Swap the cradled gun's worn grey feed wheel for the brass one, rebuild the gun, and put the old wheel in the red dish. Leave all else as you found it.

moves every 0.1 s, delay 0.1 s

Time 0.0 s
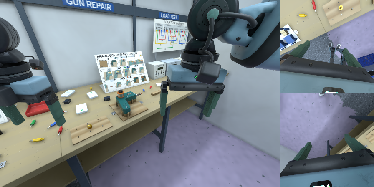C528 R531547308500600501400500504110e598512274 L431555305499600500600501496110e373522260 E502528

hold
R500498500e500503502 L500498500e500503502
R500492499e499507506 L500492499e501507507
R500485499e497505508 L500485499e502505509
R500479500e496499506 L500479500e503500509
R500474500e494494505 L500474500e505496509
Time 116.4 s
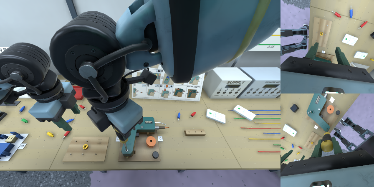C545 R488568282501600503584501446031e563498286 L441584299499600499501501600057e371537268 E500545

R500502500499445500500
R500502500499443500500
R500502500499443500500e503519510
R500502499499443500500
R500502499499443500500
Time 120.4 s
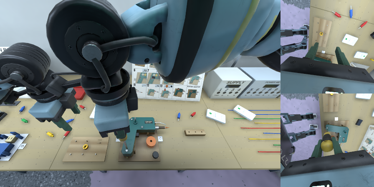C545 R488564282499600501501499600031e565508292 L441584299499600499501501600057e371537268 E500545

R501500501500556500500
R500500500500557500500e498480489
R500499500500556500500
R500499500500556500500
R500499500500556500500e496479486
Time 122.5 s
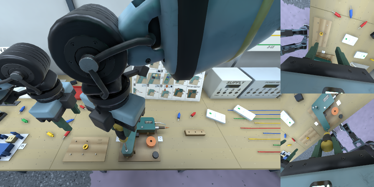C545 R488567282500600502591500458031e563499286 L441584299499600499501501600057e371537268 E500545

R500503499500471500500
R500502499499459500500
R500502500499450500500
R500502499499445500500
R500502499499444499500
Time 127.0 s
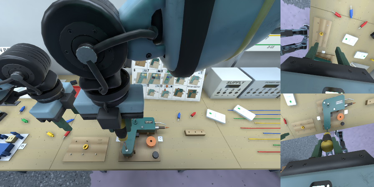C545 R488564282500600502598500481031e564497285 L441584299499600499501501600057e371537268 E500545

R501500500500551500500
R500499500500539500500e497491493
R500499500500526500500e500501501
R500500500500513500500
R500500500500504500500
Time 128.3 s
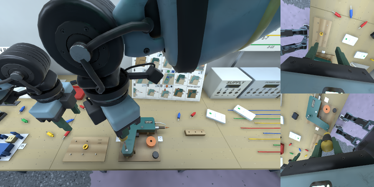C545 R488564282501600502559501420031e562492282 L441584299499600499501501600057e371537268 E500545

R500508500500499500500
R500507500500494500500
R500506500500487500500
R500503500500474500500
R500502500499462500500
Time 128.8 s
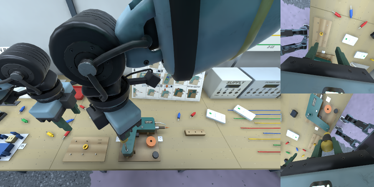C545 R488567282501600502571501430031e562496284 L441584299499600499501501600057e371537268 E500545

R500502500499453500500
R500502500499448500500
R500502500499446500500
R500502499499445500500
R500502499499445500500
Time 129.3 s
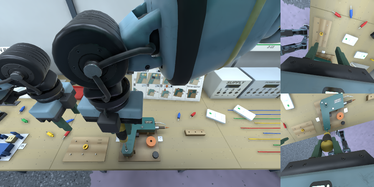C545 R488567282500600503599500515031e564506290 L441584299499600499501501600057e371537268 E500545

R500502499499444499500
R500502499499444499500e500518508
R500502500499445499500
R501502500499445499500
R501502499499445499500
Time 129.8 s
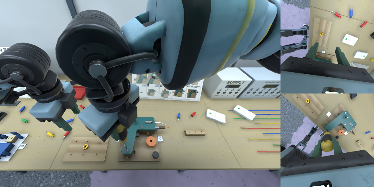C545 R488567282499600502537498593031e564515295 L441584299499600499501501600057e371537268 E500545

R501502499499445499500e500514505
R501502500499445499500
R500502500500445499500
R500502499500445499500
R500502500500445499500
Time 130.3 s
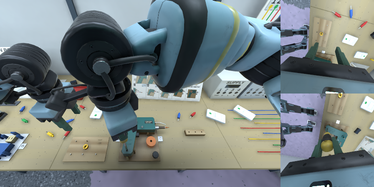C545 R488567282499600501438498578031e563523297 L441584299499600499501501600057e371537268 E500545

R501502500500445500500e498513503
R501502500500447500500
R501502500500452500500e498507502
R500502500500464500500e500499500
R500502500500476500500e501492498
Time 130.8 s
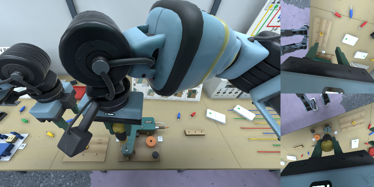C545 R488567282499600500400499495031e562527298 L441584299499600499501501600057e371536268 E500545

R500502501500488500500
hold
hold
hold
R500501500
R500499500
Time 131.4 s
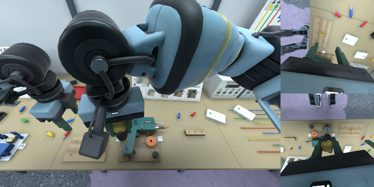C545 R488567282500600500402500479031e562526298 L441584299499600499501501600057e371537268 E500545

R500497500500501500500
R500495501500506500500
R500495501500513500500
R500495502500527500500
R500495504500540500500e503485496
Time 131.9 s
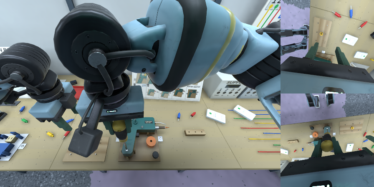C545 R488565282500600500400500502031e563523297 L441584299499600499501501600057e371537268 E500545

R500496507500549500500
R500497509500554500500
R500497512500555500500
R501496514500555500500
R502497516500555500500e505484494
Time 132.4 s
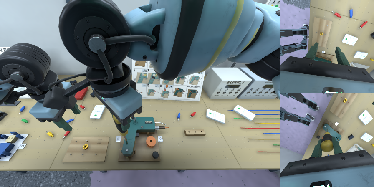C545 R488563288499600500448499585031e565516295 L441584299499600499501501600057e371537268 E500545

R502498517501555500500
R502498518501555500500
R501498520501555500500
R501498521500555500500
R502499520500555501500e500487494
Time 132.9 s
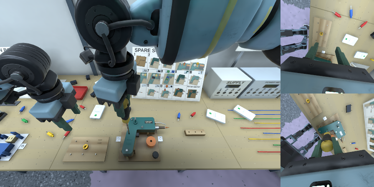C545 R489562298499600501548499587031e566509292 L441584299499600499501501600057e371537268 E500545

R503499520501555500500
R503499519501555500500
R502500518500555500500
R502501518500555500500
R502501517501555500500e494488493
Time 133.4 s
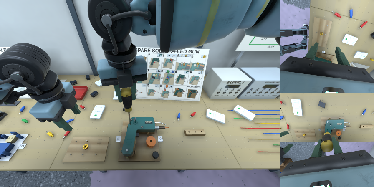C545 R490563309500600502600500501031e565503289 L441584299499600499501501600057e371537268 E500545

R502501514501555501500e494488493
R501501511500555501500e493489493
R501502510500555500500
R501502508500552500500
R501502505500548500500
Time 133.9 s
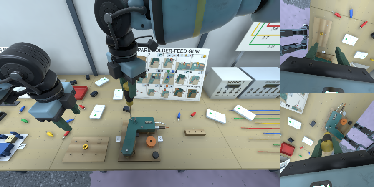C545 R491563315501600502551501414031e561497285 L441584299499600499501501600057e371536268 E500545

R501501502500535500500
R501500501500521500500
R500500500500510500500
hold
R500500500
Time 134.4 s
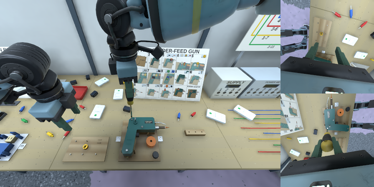C545 R491564315501600501516501401031e559495283 L441584299499600499501501600057e371536268 E500545

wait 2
R500500500500492500500
R499501500500481500500
R499502500500466500500
R500503500500453500500
R500503500500448500500
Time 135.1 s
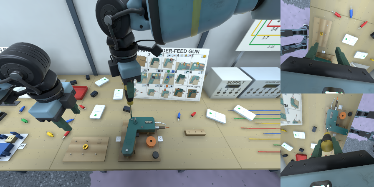C545 R491564315501600502553501415031e561499286 L441584299500600499501501600057e371537268 E500545

R500504500500449500500e505512508
R500506500500459500500
R500507500500471500500
R500506500500478500500
R500504500500479500500
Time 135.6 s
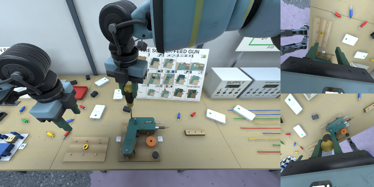C545 R491568316500600502597500475031e563505290 L441584299499600499501501600057e371537268 E500545

R500503499499469500500
R500502500499456500500
R499502500499448499500
R500502500499444499500e502512505
R500502499500443500500
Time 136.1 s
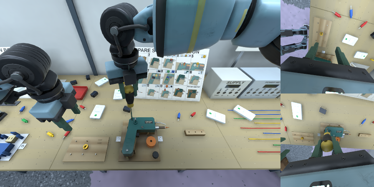C545 R491568316500600502587499549031e565511293 L441584299499600499501501600057e371537268 E500545

R500502499500443500500
R500502500499443499500
R500502501499443499500
R500502500500443499500e500509503
R501502500500442500500
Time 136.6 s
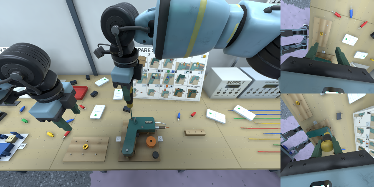C545 R491568316499600501496499600031e565517295 L441584299500600499501501600057e372537268 E500545

R501502500500442500500
R500502500500443499500
R500502500500443499500
R500502500500443500500e498506502
R500502500500442500500
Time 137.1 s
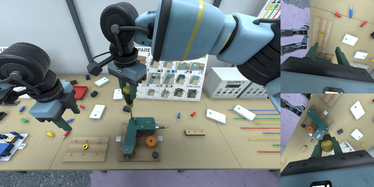C545 R491568315499600500409499542031e565522297 L441584299499600499501501600057e372536268 E500545

R500502500501443500500
R500502500500443500500
R500502501500444501500
R500501500500451501500
R499500500500461501500
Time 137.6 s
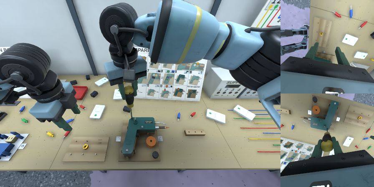C545 R491568315501600500419500441031e564527298 L441584299499600499501501600057e371537268 E500545

R499497500
R499493500500503501500
R499491500500526501500e502488497
R500492500500543500500e500487497
R500494500500552500500e500491498
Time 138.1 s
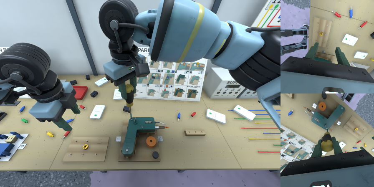C545 R491565315500600500419500442031e564523297 L441584299499600499501501600057e371537268 E500545

R500497500500555500500e500491498
R500499501500556500500
R500500501500557500500
R500499501500557500500
R500499500500557500500
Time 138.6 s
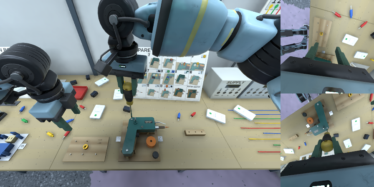C545 R491564315499600500410499543031e565519296 L441584299499600499501501600057e371537268 E500545

R500499500500557500500e501488496
R500500501500558500500
R501500501500557500500
R500500500500557501500
R501499500501558500500e500485494
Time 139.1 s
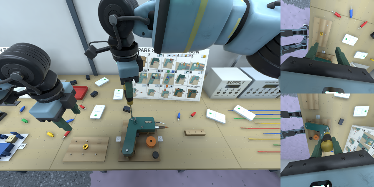C545 R491564316499600501496499600031e565514294 L441584299499600499501501600057e371537268 E500545

R501499500500558500500
R500500500500557500500
R500500500500557500500
R500500500500557500500
R500499500500557500500e496484492
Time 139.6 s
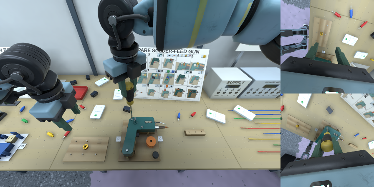C545 R491564316500600502587499549031e564507291 L441584299499600499501501600057e371537268 E500545

R500499500500557500500
R500499500500557500500
R501500499500555500500
R501499500500552500500
R500500500500539500500
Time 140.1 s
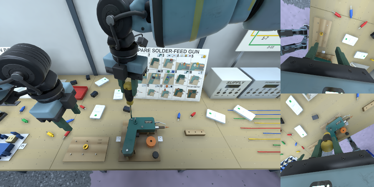C545 R491564316501600501585500447031e562499287 L441584299499600499501501600057e371537268 E500545

R500500500500525500500e495491494
R500500500500512500500
R500499500500504500500
hold
hold
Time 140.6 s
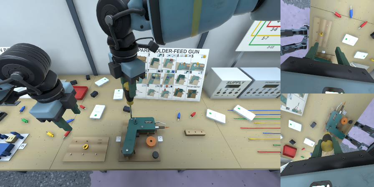C545 R491564316501600501562500422031e560497285 L441584299499600499501501600057e371537268 E500545

R500500500
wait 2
R500502500
R500504500
R500507500
R500509500500499500500
R500508500500493500500
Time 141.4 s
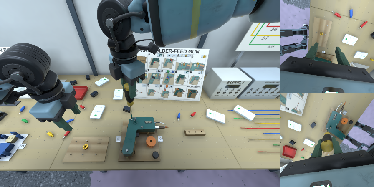C545 R491566316501600501563500422031e560498286 L441584299499600499501501600057e371537268 E500545

R500505500500485500500
R499503500500472500500
R499502500500459500500
R500502500500450500500
R500502500499445500500
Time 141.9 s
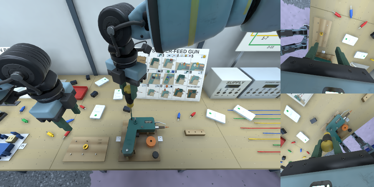C545 R491568316501600502593500463031e562503289 L441584299500600499501501600057e371537268 E500545

R500502500499443500500
R500502500499443500500e504514507
R500502500499444500500
R500502499499444500500
R500502499499443499500
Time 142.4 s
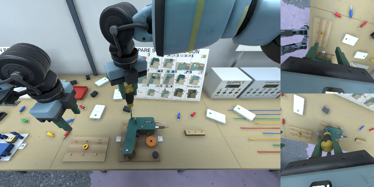C545 R491568316499600502584499555031e564509292 L441584299499600499501501600057e371537268 E500545

R500502500500443499500e501512505
R501502500499443499500
R501502500499444499500
R501502500500444499500
R501502500500443499500e500509503
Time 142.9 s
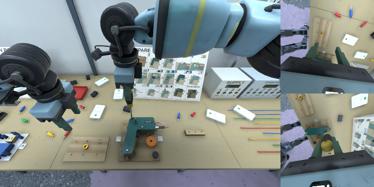C545 R490568316499600501481499598031e565517295 L441584299499600499501501600057e371537268 E500545

R501502500500444499500
R501502500500444499500
R501502500500443500500
R501502500500444500500e500507502
R500502500500444500500
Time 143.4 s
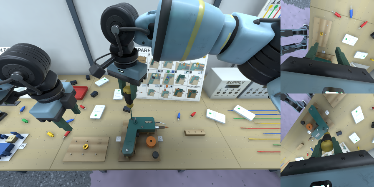C545 R491568315499600500405499530031e565522297 L441584299499600499501501600057e371537268 E500545

R500502500500447500500
R500500500500458500500
R500498500500473500500
R499495500500495500500
R499491500501517501500
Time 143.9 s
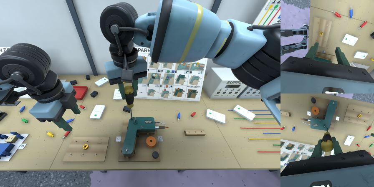C545 R491567315500600500409500459031e564524297 L441584299499600499501501600057e371537268 E500545

R500491500501535500500
R500494501500548500500e499488497
R500497501499553500500e501487496
R500498501500555501500
R500499500500556500500
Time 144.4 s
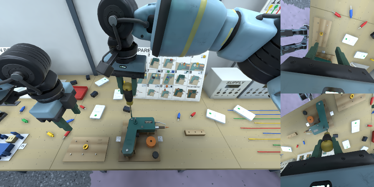C545 R491564316499600500407500536031e565518295 L441584299499600499501501600057e371537268 E500545

R500499500500556500500
R500499501500556500500
R500500501500556500500e500489496
R500500500500556500500
R500499500501556500500
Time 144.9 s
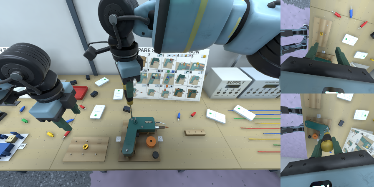C545 R491564316499600501487499599031e565513294 L441584299499600499501501600057e371537268 E500545

R501499500501556500500e499486494
R500500500500556500500
R500500500500556501500
R500499500500556501500
R501499500500556500500e496484492
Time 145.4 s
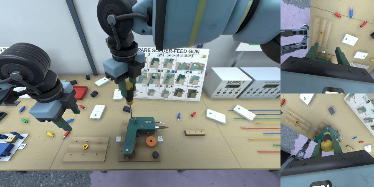C545 R491564316499600502581499559031e564506291 L441584299500600499501501600057e372537268 E500545

R501500500500556500500
R500500500500556500500
R500500500500556500500
R501499500500556500500
R500499500500555500500e493484489
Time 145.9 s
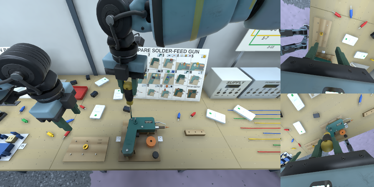C545 R491564316500600502590500457031e561499286 L441584299499600499501501600057e371537268 E500545

R500499499500554500500
R500499499500550500500
R500500500500537500500e497495496
R500500500500523500500e501503502
R500500500500511500500
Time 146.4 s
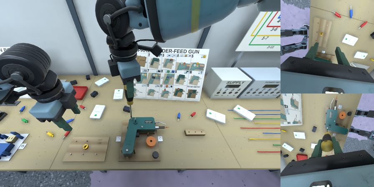C545 R491564315501600501526501404031e559494283 L441584299499600499501501600057e372537268 E500545

hold
hold
R500500500500500500500
hold
hold
hold
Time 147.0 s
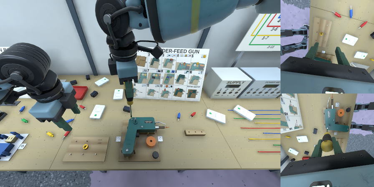C545 R491564315501600501520501402031e559494283 L441584299499600499501501600057e371537268 E500545

R500501499
R500504499
R500507500
R500509500500499500500
R500508500500493500500
R500505500500484500500
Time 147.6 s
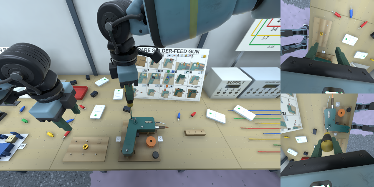C545 R491567315501600501525501403031e559496284 L441584299499600499501501600057e371537268 E500545

R500503500500470501500
R500502500500458501500
R500502501499450500500
R499502501499445500500
R500502500499443500500
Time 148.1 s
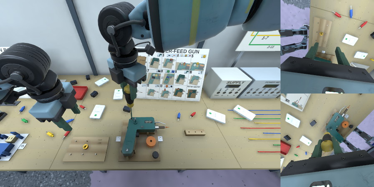C545 R491568316501600502587500450031e562502288 L441584299499600499501501600057e371537268 E500545

R500502500499443500500
R500502500499443500500e505513507
R500502500499444500500
R500502499499444500500
R500502499499443499500
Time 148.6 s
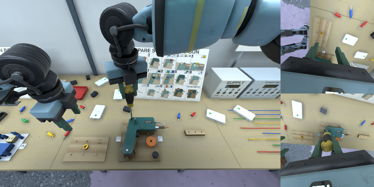C545 R491568316499600503585499553031e565510292 L441585299499600499501501600057e371537268 E500545

R500502499499443499500
R500502500499443499500e503512504
R501502500499443499500
R501502500499443499500
R501502500499443499500
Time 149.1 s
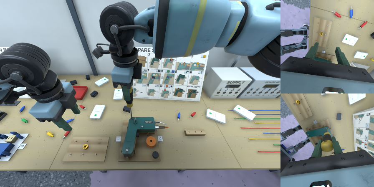C545 R491567316499600502493498600031e565516295 L441584299500600499501501600057e372537268 E500545

R501502500499444499500e499509503
R501502499500443500500
R501502499500443500500
R500502500500443499500
R500502500500443499500
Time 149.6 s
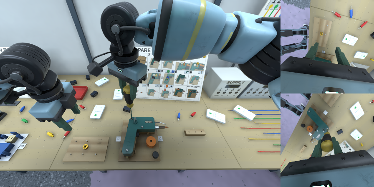C545 R491567315499600501409499541031e565522297 L441584299499600499501501600057e371537268 E500545

R501502500500443500500e500507502
R501502500500444500500
R500502500500444500500
R500502500500446500500
R500501500500456500500
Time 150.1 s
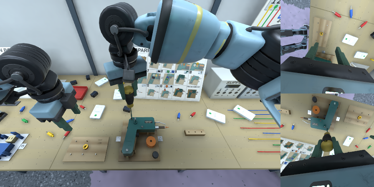C545 R491568315501600501419501441031e564526298 L441584299499600499501501600057e371537268 E500545

R500499500500469501500
R500496500499491501500
R499492500500513501500
R499491500500533500500e500488497
R499493500500547500500
